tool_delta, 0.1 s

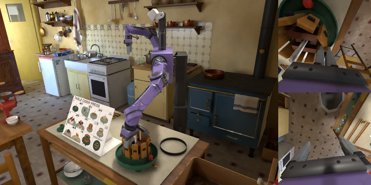R -106 307 1944, 0 100 0, -14 0 -99, 94. L -87 640 909, -20 97 16, -62 1 -78, 11. Base. Camera 794, -1 35 94, 100 4 0

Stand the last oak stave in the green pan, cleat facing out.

R500500500 L500500501500500500489 B500500500
